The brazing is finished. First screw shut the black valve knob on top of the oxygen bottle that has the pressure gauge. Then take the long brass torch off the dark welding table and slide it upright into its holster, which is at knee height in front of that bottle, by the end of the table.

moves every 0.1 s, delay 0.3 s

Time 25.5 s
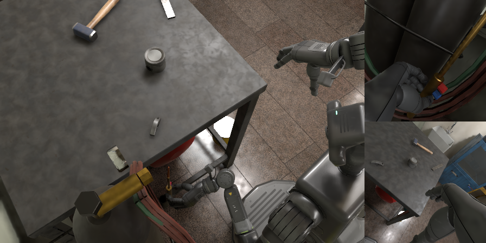C564 R569683372502600497432503574096t515488623i521606624m504606625r487607622l472604602e637676396 L484824333415544531537506593016t515465625i523433624m503435623r488421621l472415609e564829274

R486540519496500497500e483535520 L501519500e498526501
R486540518496500497500e483536519 L501519499e498526500
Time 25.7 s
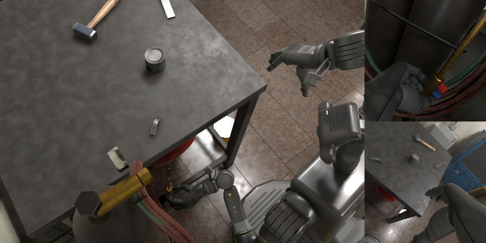C564 R566690375505600495433507574096t515488623i521606624m504606625r487607622l472604602e634682400 L484829333415544531537506593016t515465625i523433624m503435623r488421621l472415609e563834274

R486540519496500496500e483536519 L502518499e498527500
R486541518496500496500e482537519 L502518500e498527501
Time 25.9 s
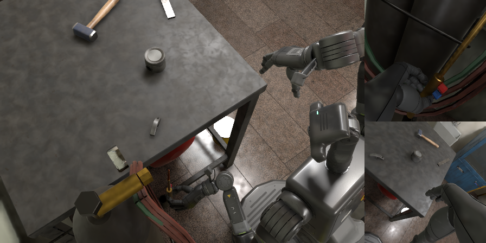C564 R563697378507599492433510573096t515488623i521606624m504606625r487607622l472604602e631689403 L484833333415544530537506593016t515465625i523433624m503435623r488421621l472415609e563840274

R486540517496500497500e483537518 L502516500e497527502
R488535515496500497500e484536515 L501513500e495528503
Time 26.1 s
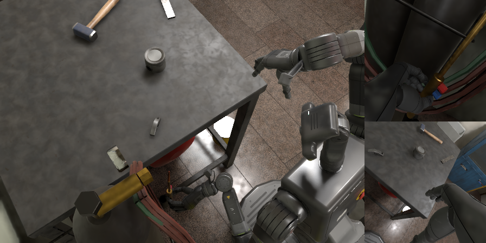C564 R559706382509599489433514573096t515488623i521606624m504606625r487607622l472604602e627696407 L484838333415544530537507593016t515465625i523433624m503435623r488421621l472415609e563845274

R492527512e486530510 L501509500e495525504
R495519508498500498500e490521508 L501504500501500501500e496517503
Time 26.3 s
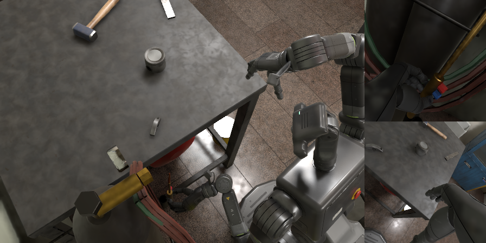C564 R556714386512598487434518573096t515488623i521606624m504606625r487607622l472604602e624703411 L484842333415544531537506593016t515465625i523433624m503435623r488421621l472415609e562850274

R498510504e495511505 Le498508501
hold
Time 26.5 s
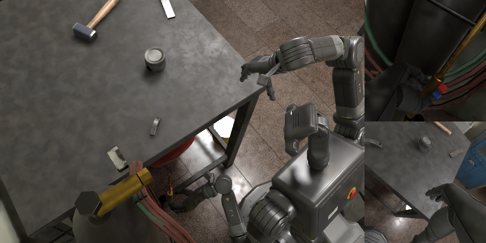C564 R553722389514598484434521572096t515488623i521606624m504606625r487607622l472604602e620711414 L484845333415544531537506593016t515465625i523433624m503435623r488421621l472415609e561856275

L502498499500500501500
hold
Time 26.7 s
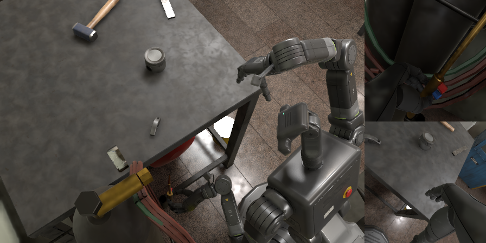C564 R551727391516597483434523572096t515488623i521606624m504606625r487607622l472604602e618715415 L484847333415543531537506593016t515465625i523433624m503435623r488421621l472415609e560860276

hold
R501501501
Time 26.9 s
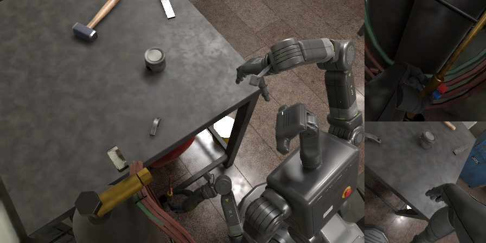C564 R551727391516597482434524572096t515488623i521606624m504606625r487607622l472604602e618716415 L484846333415543531537506593016t515465625i523433624m503435623r488421621l472415609e560860276

L501499500
L498499502500498500500
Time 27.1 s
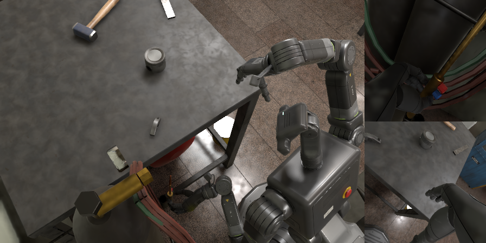C564 R551727391516597482434524572096t515488623i521606624m504606625r487607622l472604602e618716415 L484846333415542531537506593016t515465625i523433624m503435623r488421621l472415609e560860275

L494499505500495499500
L489500509500491499500
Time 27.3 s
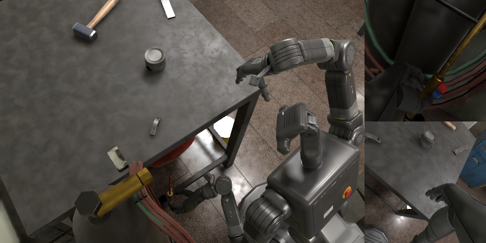C564 R551727391516597482435524572096t515488623i521606624m504606625r487607622l472604602e618716416 L484846333415542531537506593016t515465625i523433624m503435623r488421621l472415609e560860275

L485501512501487499500
L484502513501484499500
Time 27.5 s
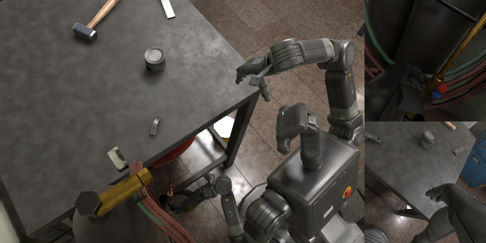C564 R551728391516597482434524572096t515488623i521606624m504606625r487607622l472604602e618716416 L484847333415542530536506593016t515465625i523433624m503435623r488421621l472415609e560860276

L486503513501483498500
L491504510501483498500e488502544
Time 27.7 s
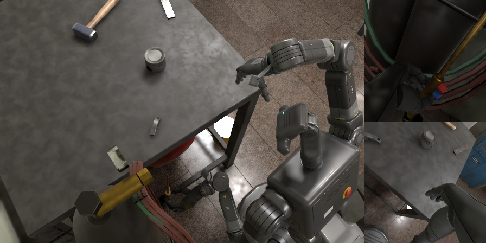C564 R551728391516597482434524572096t515488623i521606624m504606625r487607622l472604602e618716416 L481847334414543525531506595016t515465625i523433624m503435623r488421621l472415609e559862282

L495504507501484499500e490500536
L498503504500487499500e493499526
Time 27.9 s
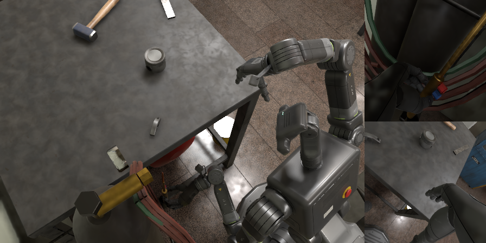C564 R551728391516597482435524572096t515488623i521606624m504606625r487607622l472604602e618716416 L477848337412544516520505598016t515465625i523433624m503435623r488421621l472415609e557864292

L500501503500492499500
R502499500 L501500501500496500500
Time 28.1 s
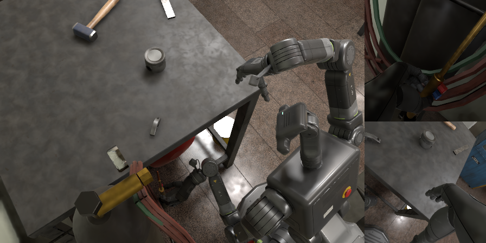C564 R551728391516597482435524572096t515488623i521606624m504606625r487607622l472604602e618716416 L475849339411545505508504600016t515465625i523433624m503435623r488421621l472415609e554864301

hold
hold
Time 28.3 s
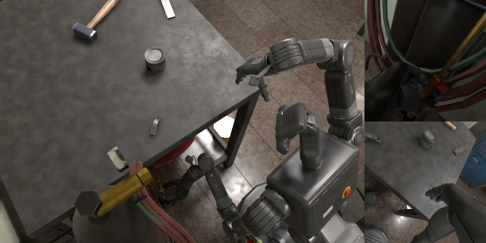C564 R551728391516597482435524572096t515488623i521606624m504606625r487607622l472604602e618716415 L474851339411546497498503600016t515465625i523433624m503435623r488421621l472415609e553864307

hold
hold
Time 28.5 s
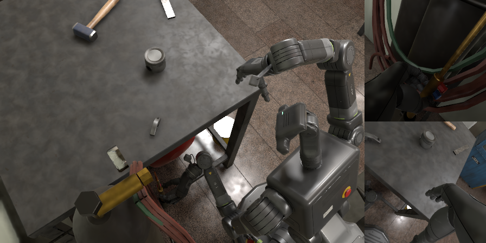C564 R551728391516597482434524572096t515488623i521606624m504606625r487607622l472604602e618716415 L474851339412546494495503600016t515465625i523433624m503435623r488421621l472415609e552864308

hold
hold
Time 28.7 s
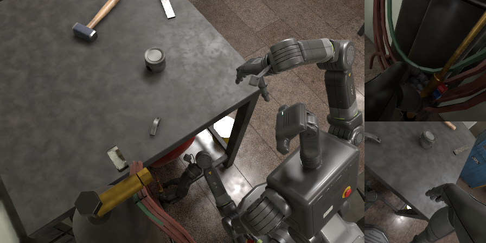C564 R551728391516597482435524572096t515488623i521606624m504606625r487607622l472604602e618716416 L474851339412546493494503600016t515465625i523433624m503435623r488421621l472415609e552864309

L501497499
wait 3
L501500499
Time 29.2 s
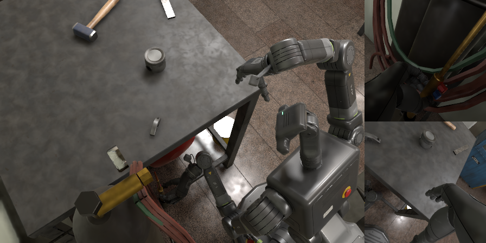C564 R551728391516597482435524572096t515488623i521606624m504606625r487607622l472604602e618716416 L474851339412546494494503600016t515465625i523433624m503435623r488421621l472415609e552864308

L501502499501500500500
L501505499
L502506500
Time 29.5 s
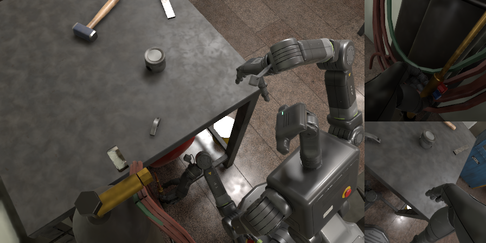C564 R551728391516597482435524572096t515488623i521606624m504606625r487607622l472604602e618716416 L474851339412546494494503600016t515465625i523433624m503435623r488421621l472415609e552864308

L502509500
L502512500
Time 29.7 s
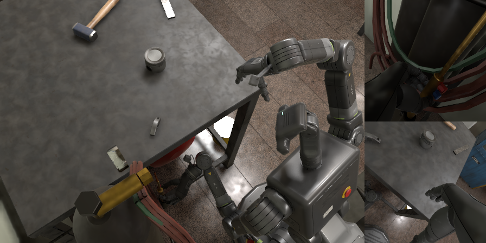C564 R551728391516597482435524572096t515488623i521606624m504606625r487607622l472604602e618716416 L474852339412546494494503600016t515465625i523433624m503435623r488421621l472415609e553864308

L501517500
L501521500
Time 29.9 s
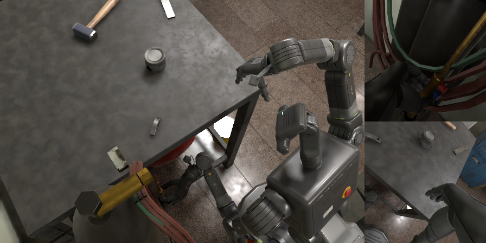C564 R551728391516597482435524572096t515488623i521606624m504606625r487607622l472604602e618716416 L474854339412546494494502600016t515465625i523433624m503435623r488421621l472415609e553864308

L501523499
L502524499
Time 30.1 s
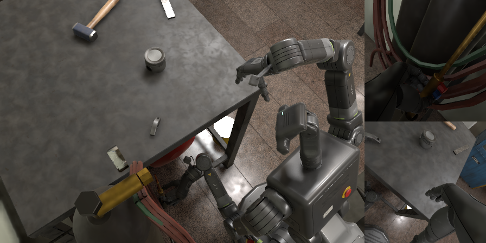C564 R551728391516597482435524572096t515488623i521606624m504606625r487607622l472604602e618716416 L474857339412546494494502600016t515465625i523433624m503435623r488421621l472415609e554864307

L502524500e502500496
L502522501
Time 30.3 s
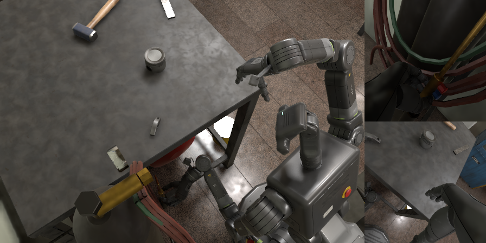C564 R551728391516597482435524572096t515488623i521606624m504606625r487607622l472604602e618716416 L474861339412546494494502600016t515465625i523433624m503435623r488421621l472415609e556864306

L501520500
L501516499
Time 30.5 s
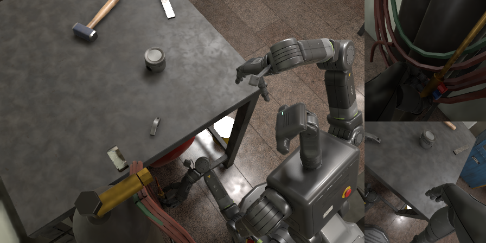C564 R551728391516597482435524572096t515488623i521606624m504606625r487607622l472604602e618716416 L474867339412546494494502600016t515465625i523433624m503435623r488421621l472415609e557865305

L501508500
L502501500
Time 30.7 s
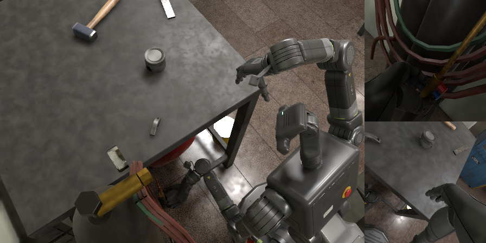C564 R551728391516597482434524572096t515488623i521606624m504606625r487607622l472604602e618716416 L474872339412546494494502600016t515465625i523433624m503435623r488421621l472415609e558865305

hold
hold
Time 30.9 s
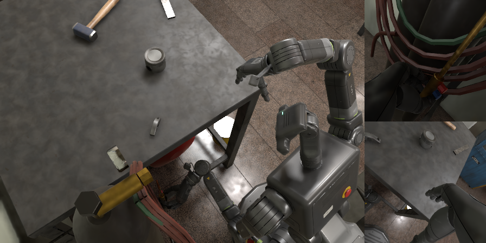C564 R551728391516597482435524572096t515488623i521606624m504606625r487607622l472604602e618716416 L474876339412546494494502600016t515465625i523433624m503435623r488421621l472415609e558865304

hold
Lm500494500
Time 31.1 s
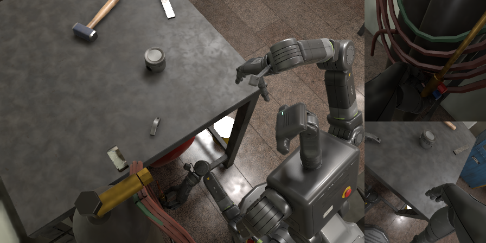C564 R551728391516597482435524572096t515488623i521606624m504606625r487607622l472604602e618716416 L474877339412546494494502600016t515465625i523433624m503435623r488421621l472415609e559865304

Lm500494499
Lm501494498
Lt504478491i499515495m501494498
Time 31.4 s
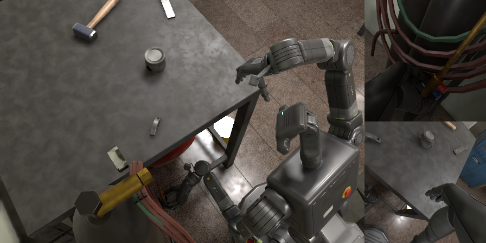C564 R551728391516597482435524572096t515488623i521606624m504606625r487607622l472604602e618716416 L474877339412546494494502600016t515465625i523433624m503435623r488421621l472415609e559865304

Lm500491500
Lm499490501
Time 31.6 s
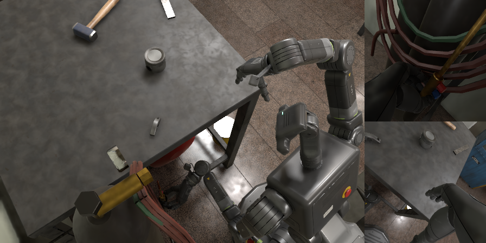C564 R551728391516597482435524572096t515488623i521606624m504606625r487607622l472604602e618716416 L474877339412546494495502600017t514463624i523432625m503431623r488421621l472415609e559865304

hold
hold
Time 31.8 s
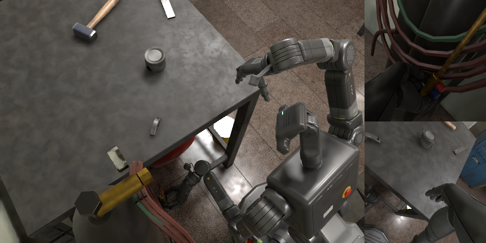C564 R551728391516597482435524572096t515488623i521606624m504606625r487607622l472604602e618716416 L474877339412546494495502600018t514462624i523431625m504427621r488421621l472415609e559865304

hold
L501500499
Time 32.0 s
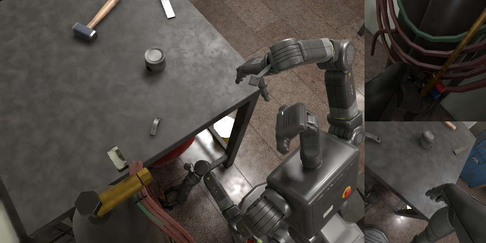C564 R551728391516597482435524572096t515488623i521606624m504606625r487607622l472604602e618716416 L474877339412546494495502600021t514462624i523431625m504421622r488421621l472415609e559865304

L501503500
L501505500
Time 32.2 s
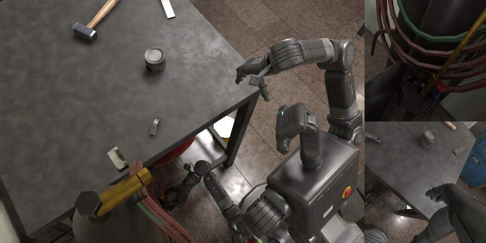C564 R551728391516597482435524572096t515488623i521606624m504606625r487607622l472604602e618716416 L474877339412546494495502600023t514462624i523431625m503418622r488421621l472415609e559865304

L501504500
L501501500
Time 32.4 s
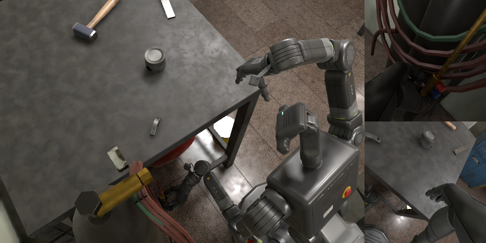C564 R551728391516597482435524572096t515488623i521606624m504606625r487607622l472604602e618716416 L474878339412546494495502600023t514462624i523431625m503418622r488421621l472415609e559865304

hold
hold
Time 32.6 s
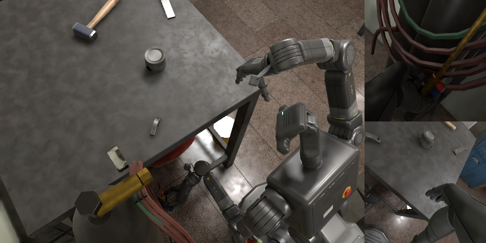C564 R551728391516597482434524572096t515488623i521606624m504606625r487607622l472604602e618716416 L474880339412546494494502600023t514462624i523431625m503418622r488421621l472415609e559865305

L501500500t503484494i499512496
Lt501495498i500504499
Lt500501500i499500500l500499500
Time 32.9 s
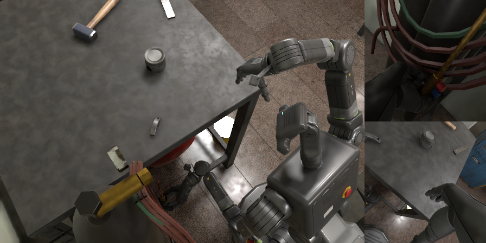C564 R551728391516597482434524572096t515488623i521606624m504606625r487607622l472604602e618716416 L474880339412546494494502600022t515461624i523430625m503418622r488421621l472415609e559865305

Lt499502500i500499500m500498500r500498500l500498500
Lt499502500i500499500m500497500r500497500
